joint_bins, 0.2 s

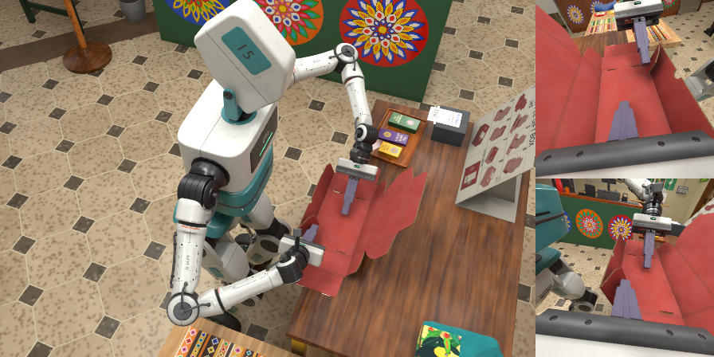R joints 10 53 -26 123 -79 60 -57, 335 -70 880, 1 88 -48, 100 -1 0, 0. L joints 82 54 -102 113 -67 36 -50, 405 49 860, 2 -73 -69, -100 -1 -1, 0. Torso joints 329. Base. Camera 544 -918 2233, -25 57 -78, 93 37 -2

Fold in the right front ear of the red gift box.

129 128 129 127 130 129 127 0 128 128 128 128 128 128 128 0 128 128 128 128
